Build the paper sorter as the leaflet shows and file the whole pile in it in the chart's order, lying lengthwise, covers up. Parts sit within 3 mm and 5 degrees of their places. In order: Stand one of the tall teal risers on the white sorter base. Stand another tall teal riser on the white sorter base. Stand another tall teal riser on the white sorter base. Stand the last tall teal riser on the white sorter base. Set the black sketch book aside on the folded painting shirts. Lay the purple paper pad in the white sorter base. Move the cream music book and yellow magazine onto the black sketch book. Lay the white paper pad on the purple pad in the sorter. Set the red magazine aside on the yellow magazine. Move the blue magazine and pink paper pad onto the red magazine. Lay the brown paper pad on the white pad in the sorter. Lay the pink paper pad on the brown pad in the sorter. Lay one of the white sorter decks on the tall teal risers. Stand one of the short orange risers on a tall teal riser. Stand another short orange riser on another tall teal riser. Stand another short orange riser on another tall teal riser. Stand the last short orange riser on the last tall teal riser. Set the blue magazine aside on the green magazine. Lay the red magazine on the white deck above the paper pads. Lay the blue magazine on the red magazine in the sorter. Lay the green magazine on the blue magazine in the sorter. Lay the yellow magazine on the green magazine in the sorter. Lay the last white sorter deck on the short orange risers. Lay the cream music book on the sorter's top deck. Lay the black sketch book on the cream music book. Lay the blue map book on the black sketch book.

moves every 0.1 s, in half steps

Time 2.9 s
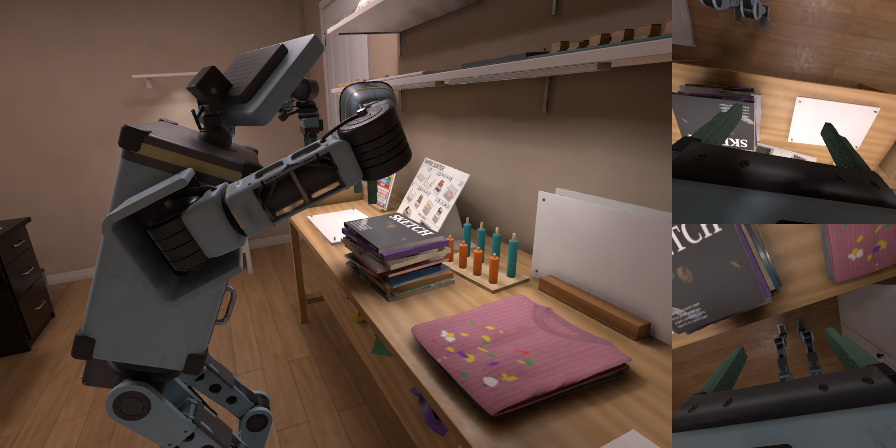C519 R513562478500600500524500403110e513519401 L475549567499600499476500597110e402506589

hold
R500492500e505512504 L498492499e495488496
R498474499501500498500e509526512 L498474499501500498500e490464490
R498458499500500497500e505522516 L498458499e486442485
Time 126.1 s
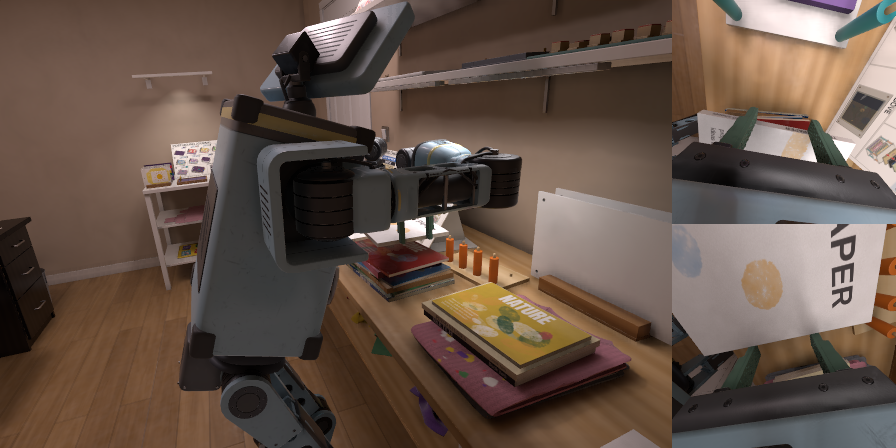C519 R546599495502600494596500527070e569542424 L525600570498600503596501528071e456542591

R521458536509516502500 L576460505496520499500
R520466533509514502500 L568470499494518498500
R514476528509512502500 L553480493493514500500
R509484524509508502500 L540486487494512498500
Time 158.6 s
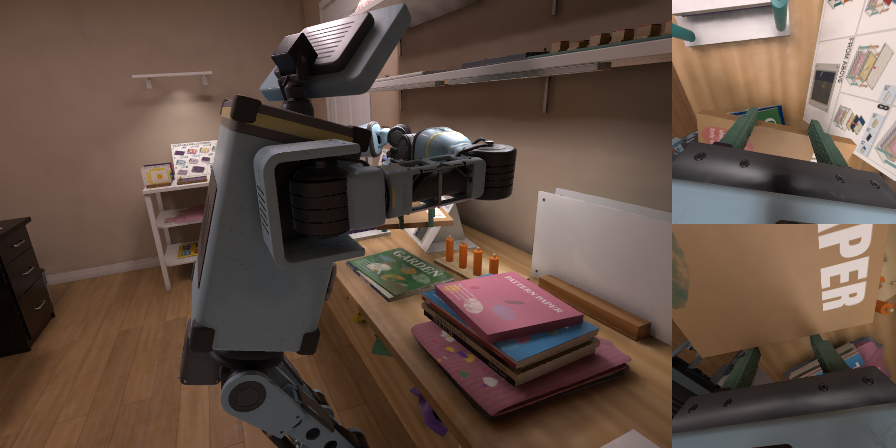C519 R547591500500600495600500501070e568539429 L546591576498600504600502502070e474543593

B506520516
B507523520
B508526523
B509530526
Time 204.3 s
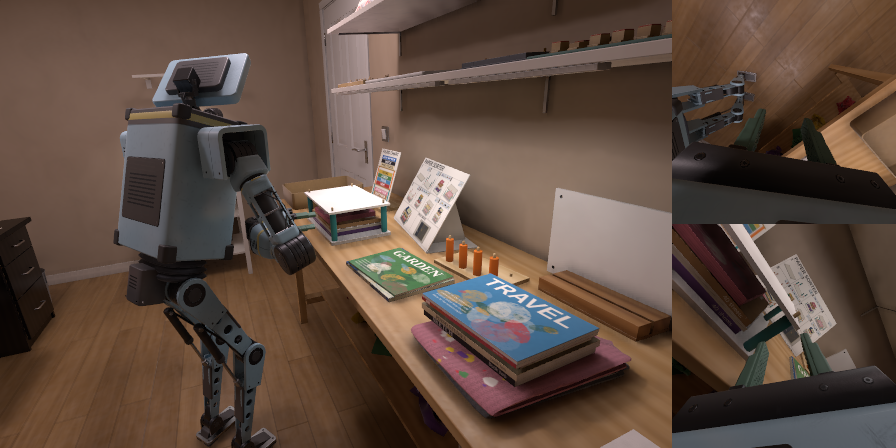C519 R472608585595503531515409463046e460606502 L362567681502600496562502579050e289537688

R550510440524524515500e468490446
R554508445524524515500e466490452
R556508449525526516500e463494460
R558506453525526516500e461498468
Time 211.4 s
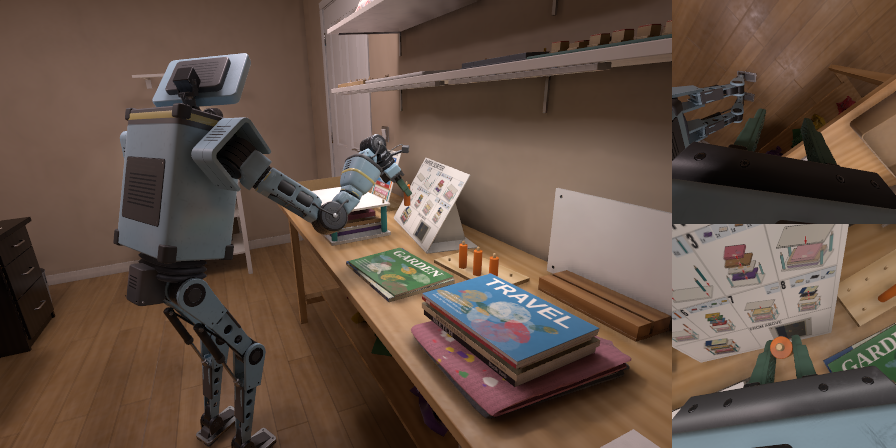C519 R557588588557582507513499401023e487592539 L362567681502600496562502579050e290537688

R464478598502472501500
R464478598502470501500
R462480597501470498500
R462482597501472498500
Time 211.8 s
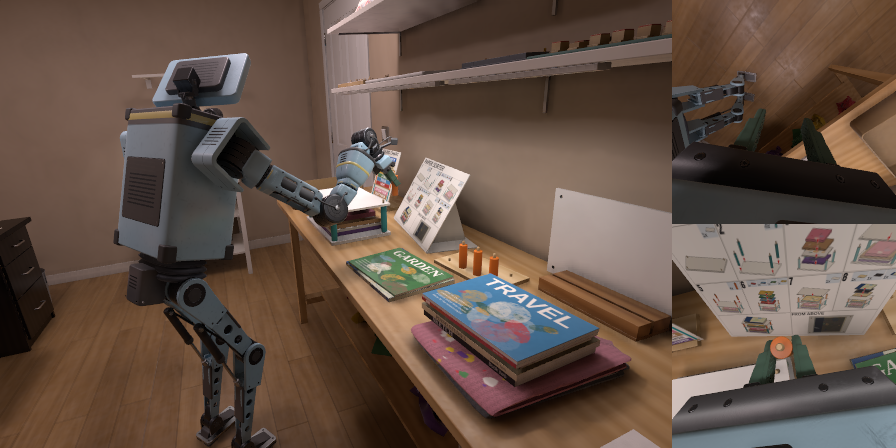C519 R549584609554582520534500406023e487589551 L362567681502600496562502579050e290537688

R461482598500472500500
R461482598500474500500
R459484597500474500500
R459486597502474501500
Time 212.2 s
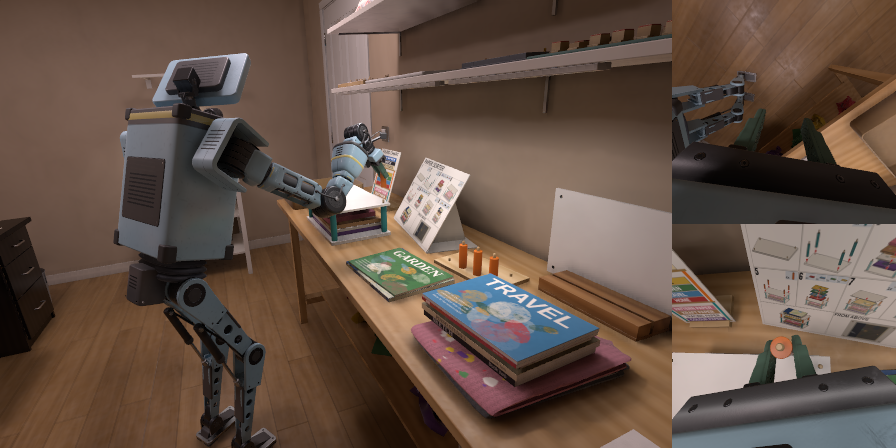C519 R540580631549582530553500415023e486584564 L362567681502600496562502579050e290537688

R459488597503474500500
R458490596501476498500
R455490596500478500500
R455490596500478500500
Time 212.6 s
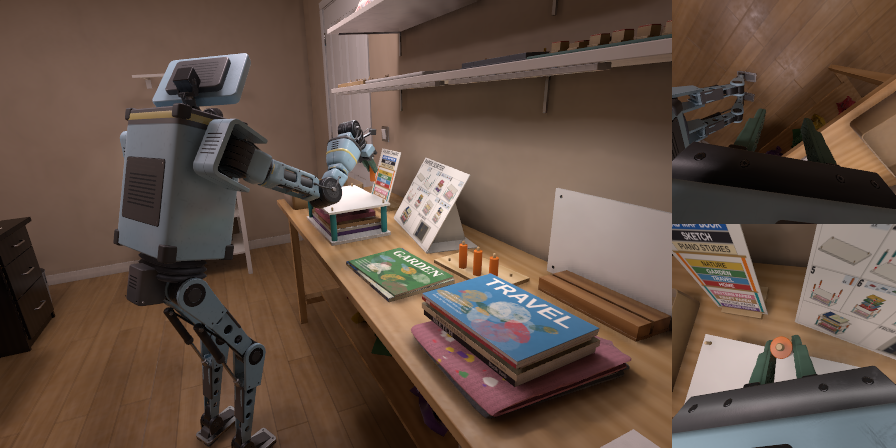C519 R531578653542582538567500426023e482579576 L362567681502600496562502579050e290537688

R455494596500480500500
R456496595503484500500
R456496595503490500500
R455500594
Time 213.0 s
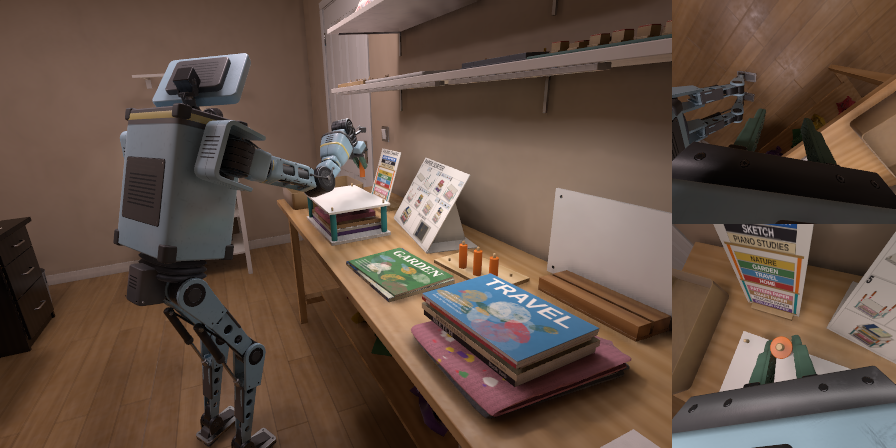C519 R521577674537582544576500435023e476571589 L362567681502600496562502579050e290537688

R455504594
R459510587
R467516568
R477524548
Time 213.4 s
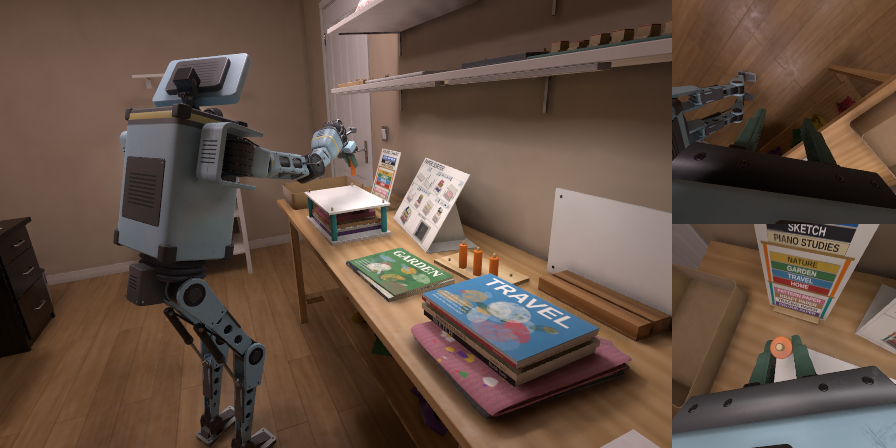C519 R513578691537582544576500435023e467560600 L362567681502600496562502579050e290537688

R488530526
R497528510
R502520501
hold
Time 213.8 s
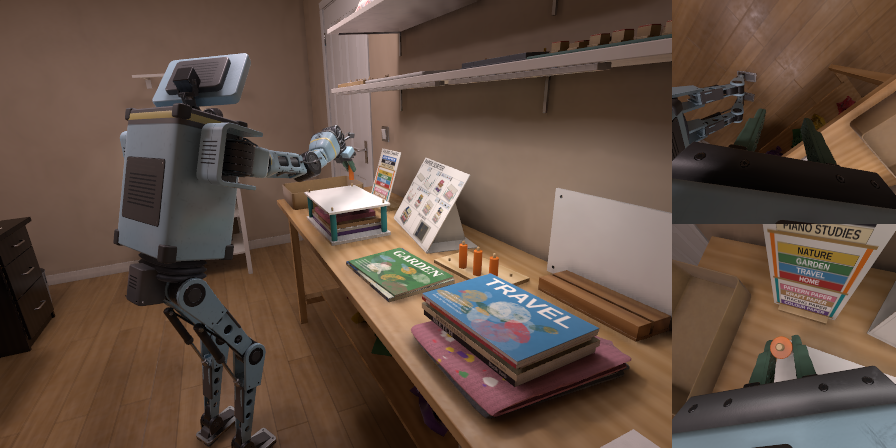C519 R511585696537582544576500435023e465560602 L362567681502600496562502579050e290537688

hold
R498500499
hold
hold
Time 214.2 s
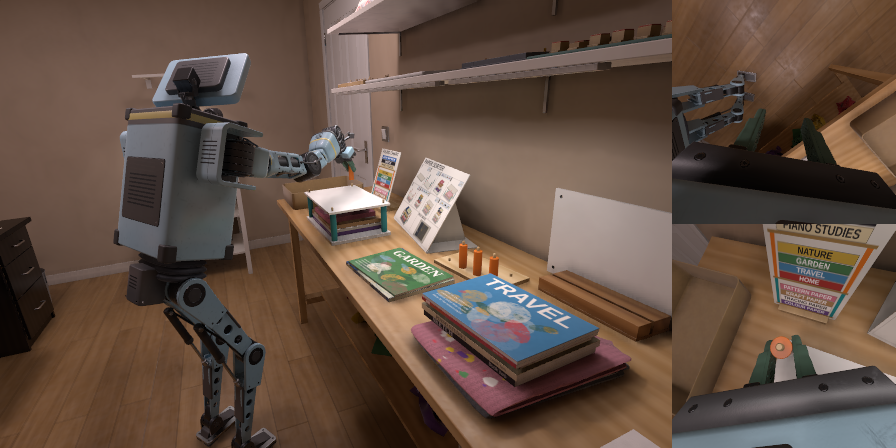C519 R511585696537582544576500435023e465560602 L362567681502600496562502579050e289537688

R501506498
R501510498
R500512497
R500510497
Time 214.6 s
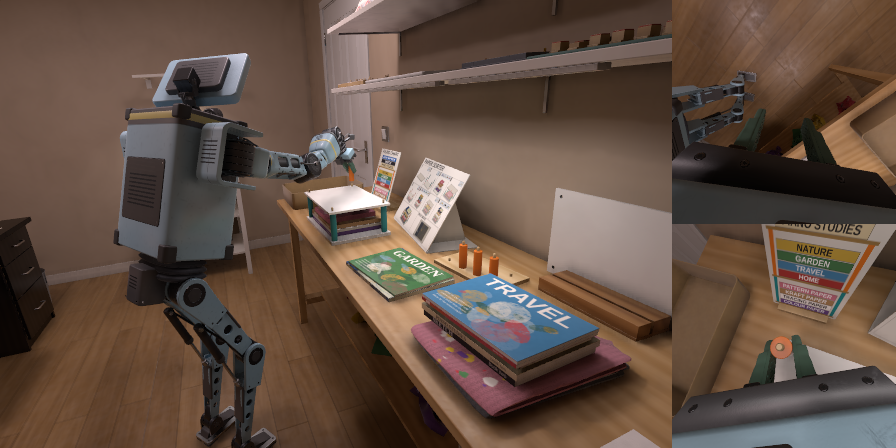C519 R511586695537582544576500435023e465562602 L362567681502600496562502579050e289537688

R500512497
R500510500
R500512500
R500512500
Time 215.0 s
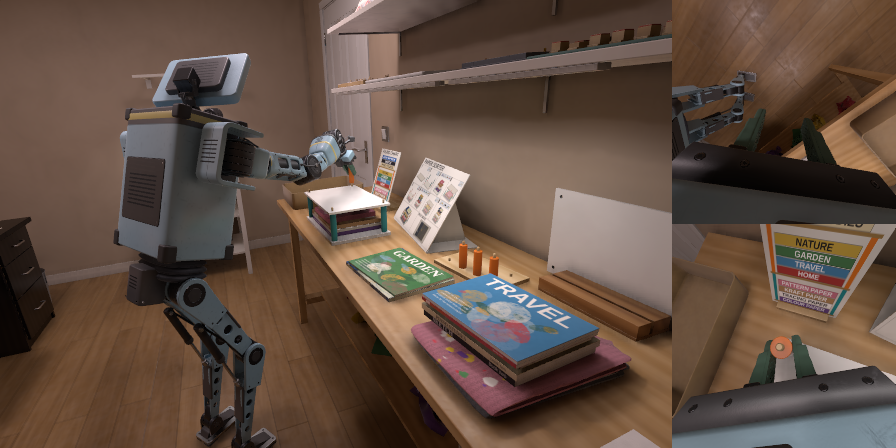C519 R511589695537582544576500435023e465563601 L362567681502600496562502579050e289537688

R500512500
R500510500
R500512500
R500512500
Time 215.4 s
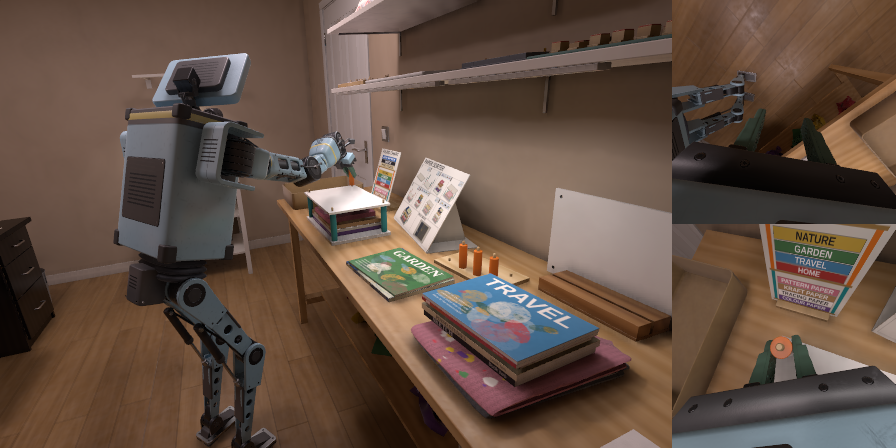C519 R511591695537582544576500435023e465564601 L362567681502600496562502579050e289537688

R500512500
R500510500
hold
hold
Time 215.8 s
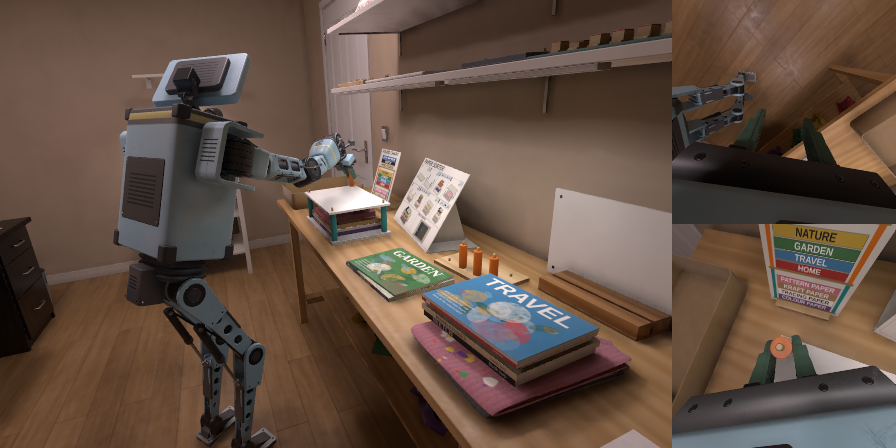C519 R511593695537581544576500435023e465565601 L362567681502600496562501579050e289537688

hold
R500500500500500500500
hold
hold
hold
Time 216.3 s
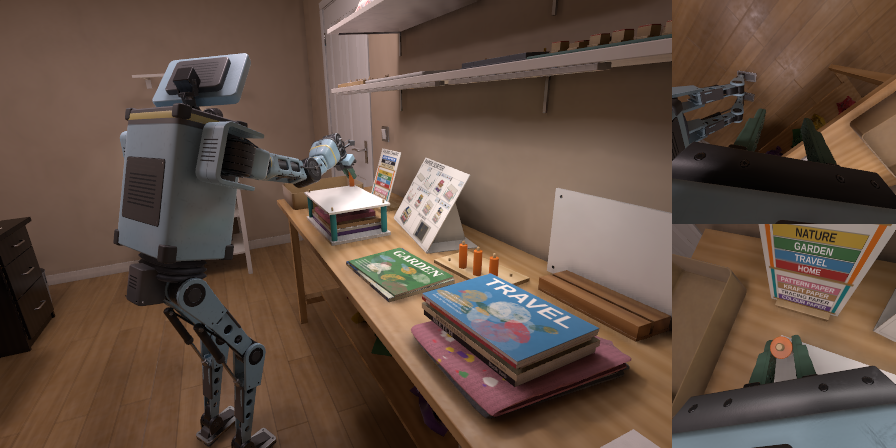C519 R511592695538581544576500435023e465565600 L362567681502600496562502579050e289537688

R502500501500500500523
hold
hold
hold
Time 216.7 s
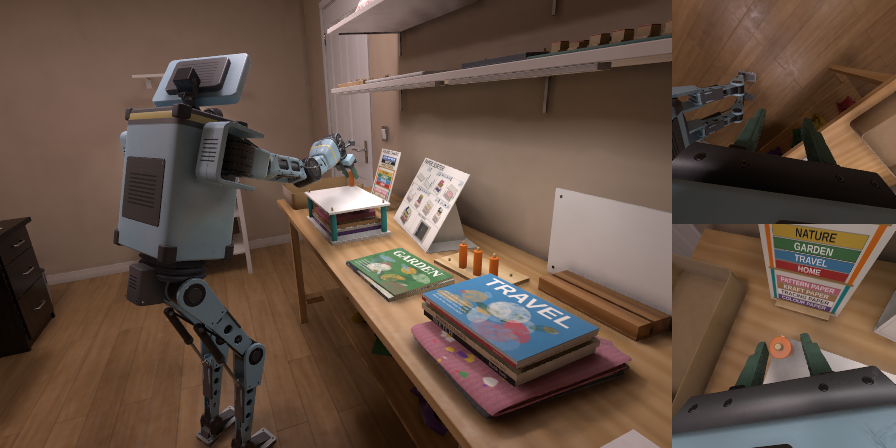C519 R511593695537581544576500435046e465565601 L362567681502600496562502579050e289537688

R495498496
R486490485499500502500
R478480473
R471470466500502500500
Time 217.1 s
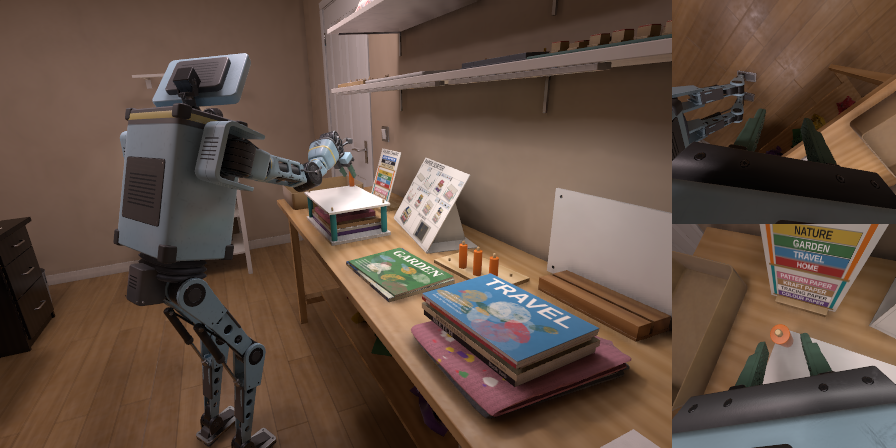C519 R507589691537582544576500435046e465569599 L362567681502600496562502579050e289537688

R469464454500504500500
R473460437498512499500
R483460420498518499500
R497468405499522502500
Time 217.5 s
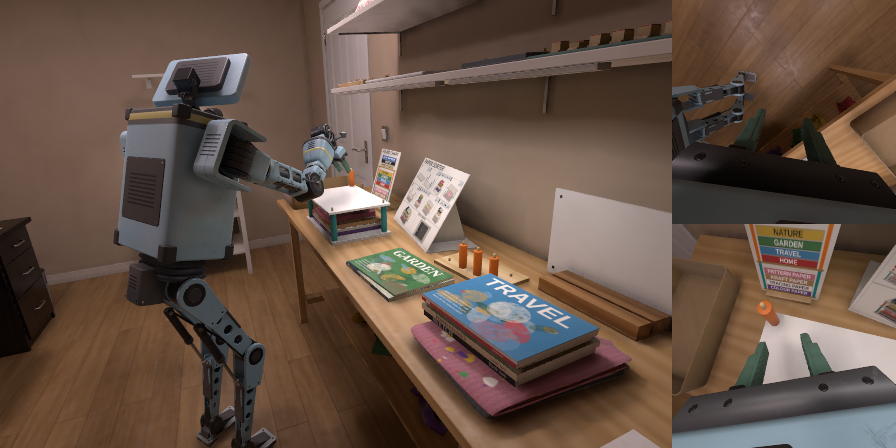C519 R502581679541581541571500429046e466578593 L362567681502600496562502579050e289537688

R513478397499524502500
R523488392499526502500
R527494400497524500500
R527498420497522500500
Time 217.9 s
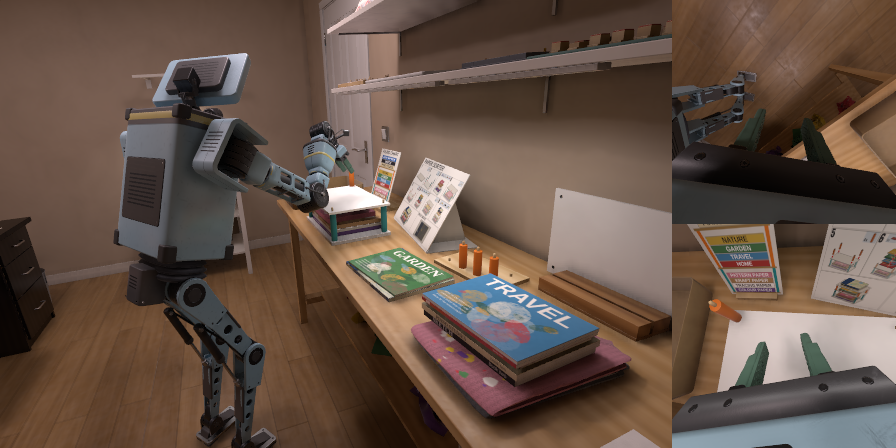C519 R507578654548582532555500417046e471585583 L362567681502600496562502579050e289537688

R525502436500518500500
R523500442500516500500e544498451
R525502436500518500500e591466416
R531506423499522502500e600450397
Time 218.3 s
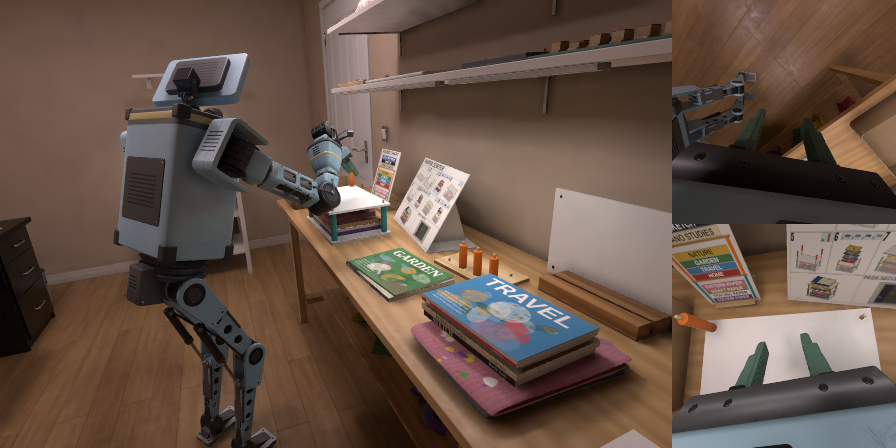C519 R512578641552581526544501410046e481585571 L362567681502600496562501579050e289537688

R534512415499524502500e580454400
R537512408499528502500e559462405
R540516400499530502500e545472404
R543520400499530502500e530480407
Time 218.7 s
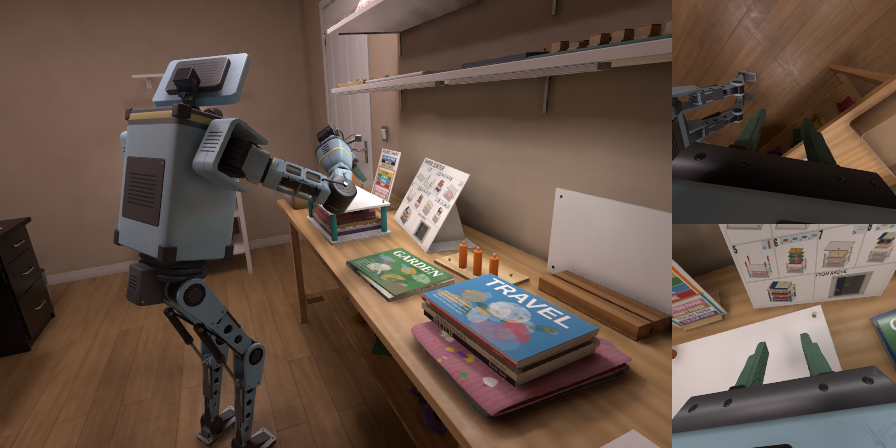C519 R520581620556582514524501403046e495576549 L362567681502600496562502579050e289537688

R543526400499530502500e519488412
R545524401500532500500e517476408
R546528402500532500500e516462402
R546530402500530500500e507466408
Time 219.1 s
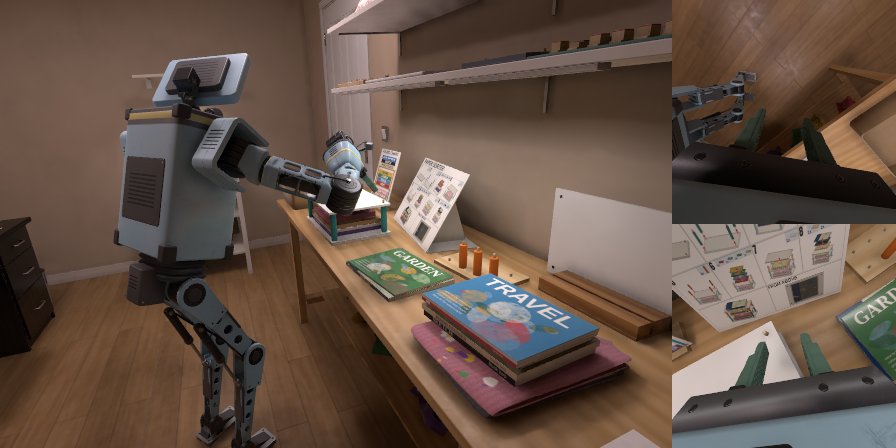C519 R530587598558582501501501400046e499571529 L362567681502600496562501579050e289537688

R545534404500530503500e497480418
R544536405500530503500
R545534406500528500500
R545536406500526500500
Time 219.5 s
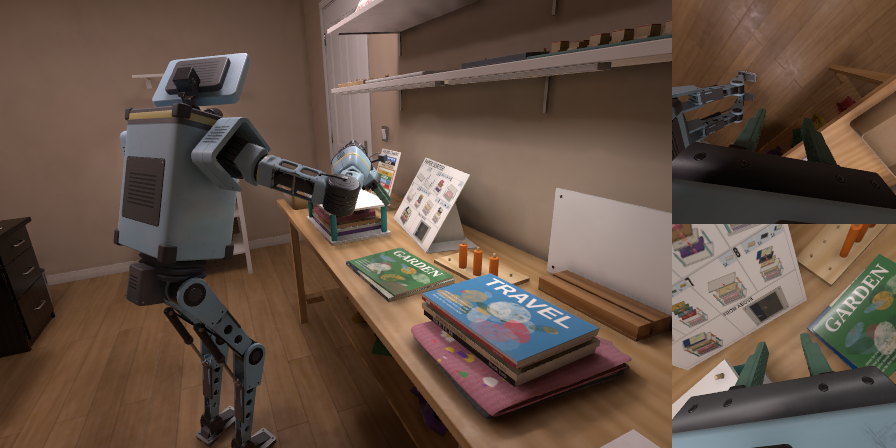C519 R540595578556582489479501402046e498567511 L362567681502600496562502579050e289537687

R548536406500526500500
R547536408500526500500
R546536409500524500500
R549536409500522500500
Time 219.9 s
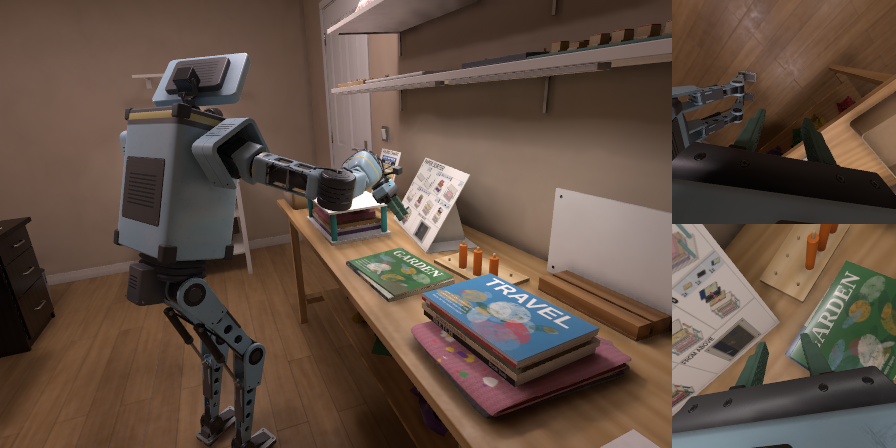C519 R549602560553582480463501407046e495560498 L362567681502600496562502579050e289537687

R549536409500518500500
R549536412500510500500
R551538416500504500500
R556538419
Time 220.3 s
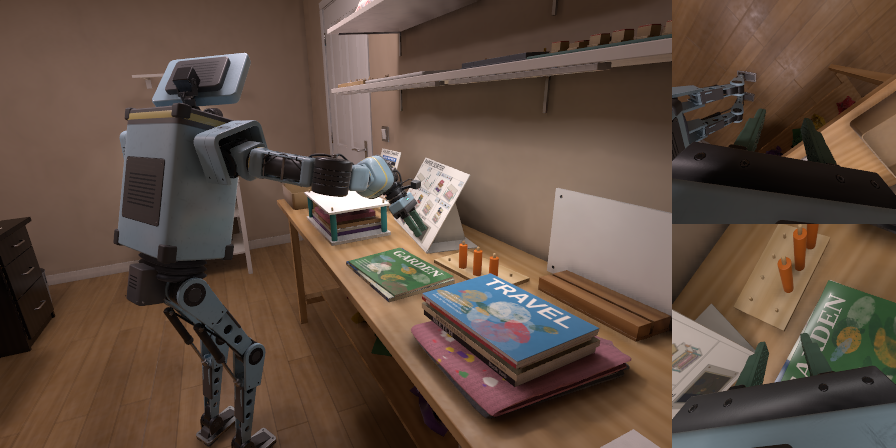C519 R562612538551582475455501411046e493549490 L362567681502600496562501579050e289537687

R559540425
R559538435
R556536449
R545528466
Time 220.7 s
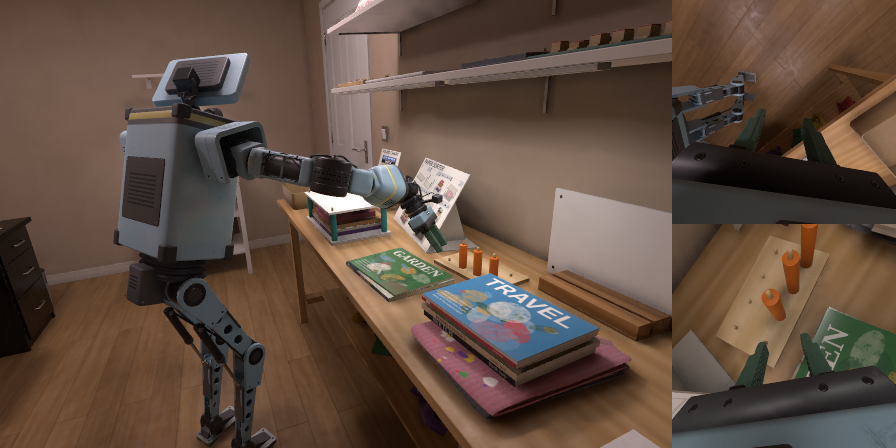C519 R573619526551582475455500411046e492549489 L362567681502600496562501579050e289537687

R533520482
R516510495
hold
hold
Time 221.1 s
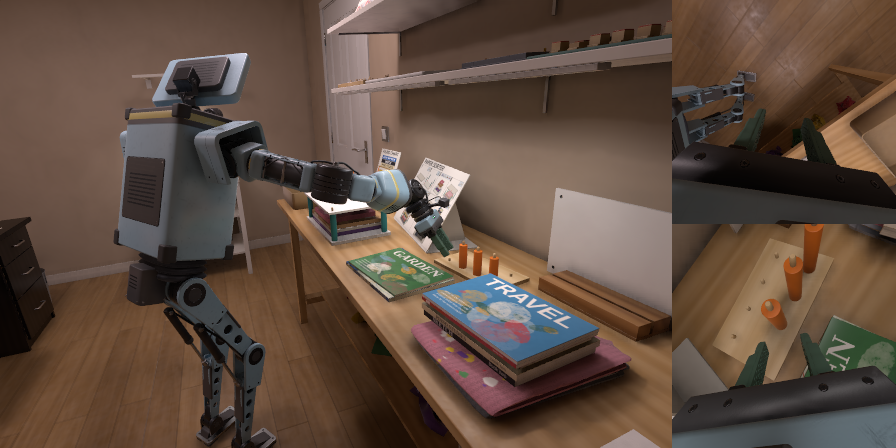C519 R578622523551582475455500410046e492554491 L362567681502600496562502579050e289537688

R514498498
R529498494498500499500
R536502489
R536506485
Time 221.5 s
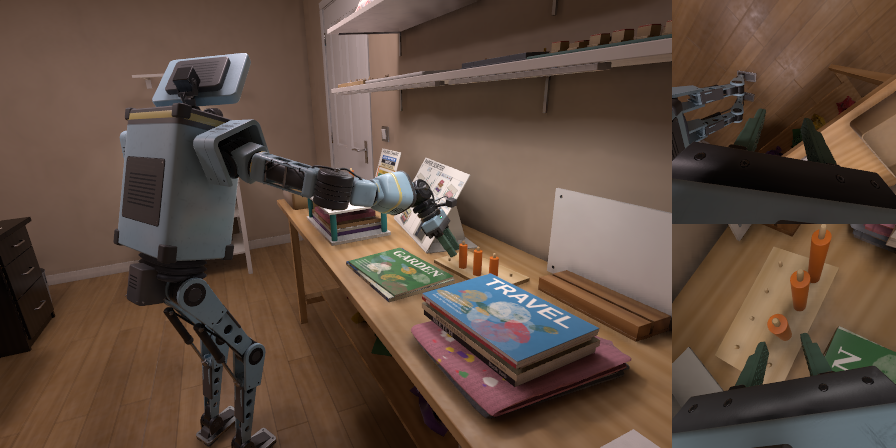C519 R584622521551582474455500411046e493558494 L362567681502600496562502579050e289537688

R535506484
R528506486
R516504492
hold
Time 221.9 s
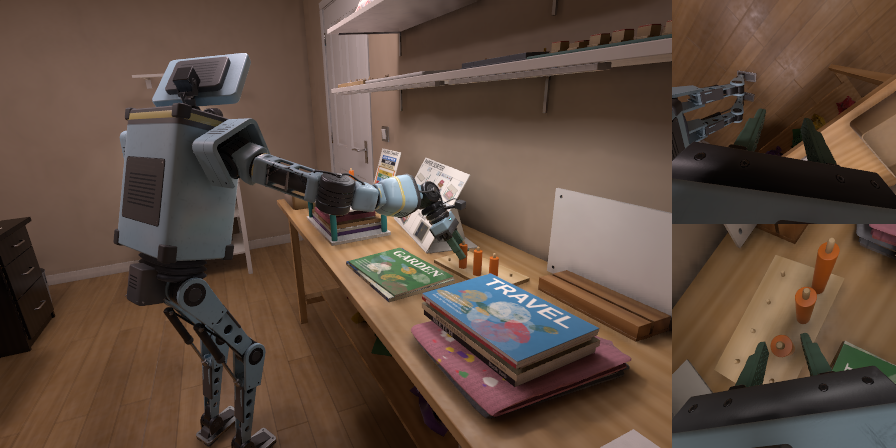C519 R589623519551582474455500411046e494562498 L362567681502600496562502579050e289537688

hold
R500500500501498498460
R500500500501498498460
R500500500500500500462
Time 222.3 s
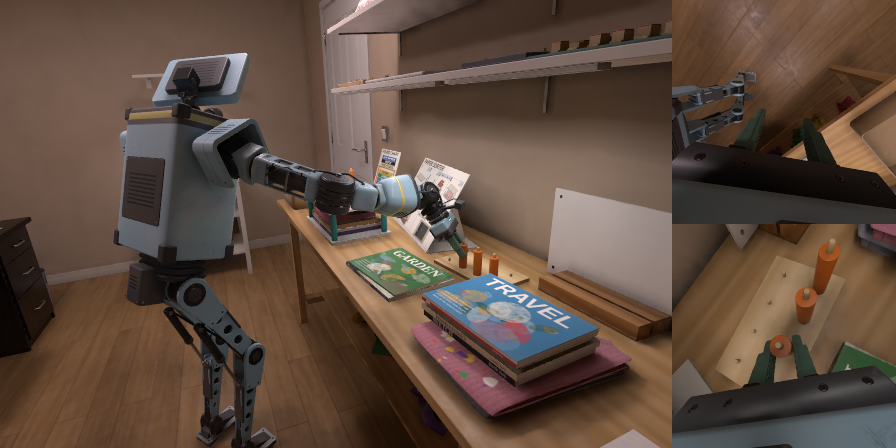C519 R589623519552582475456501410024e494562497 L362567681502600496562501579050e289537688

R500500500
hold
hold
R500482500
R499466502
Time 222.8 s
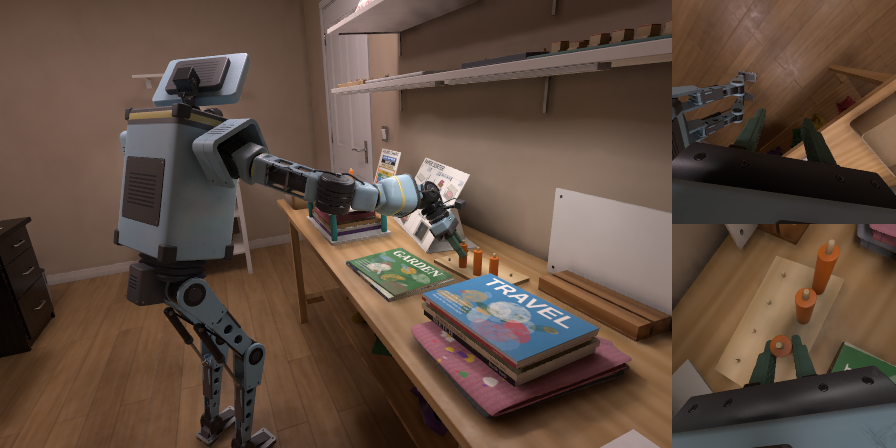C519 R589622519552582475456500410023e494561497 L362567681502600496562502579050e289537688

R494458515500496500500
R483460532500492500500
R475458554500488500500
R466458572500484500500
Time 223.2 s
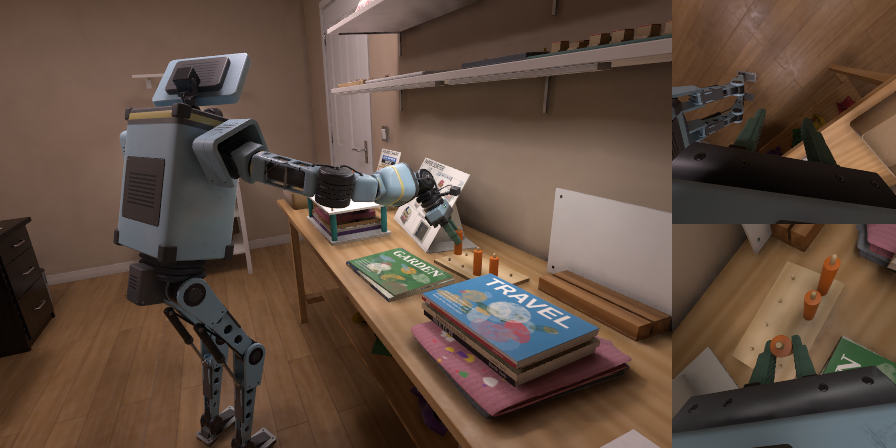C519 R586612526553582478461500408023e494556494 L362567681502600496562502579050e289537688

R457460583500482500500
R455462586500480500500e503488500
R455464586500478500500e505496506
R454464588500478503500e506508515
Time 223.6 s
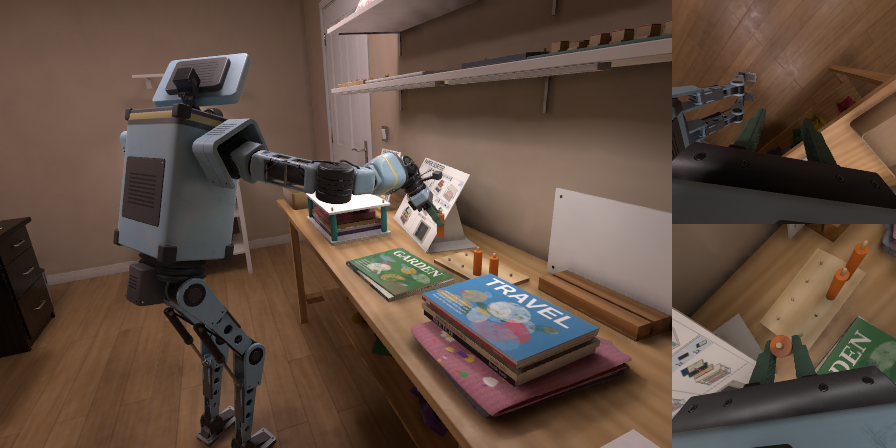C519 R576604545557581486475500403023e494554494 L362567681502600496562502579050e290537688

R454466588500478503500e507514520
R454466588500476500500
R451468588500476500500
R451466588500476500500
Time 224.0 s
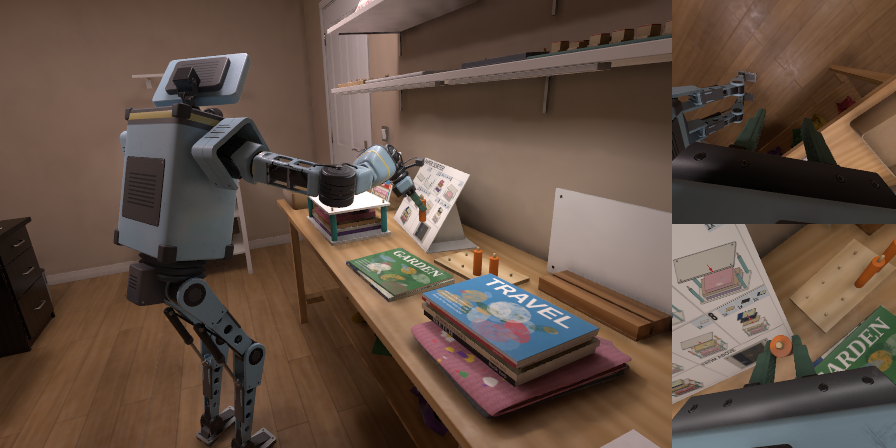C519 R565596564557582496493500400023e496558499 L362567681502600496562502579050e289537688

R452466587500476500500
R452468587500478500500
R451468588500478500500
R453466590500478500500
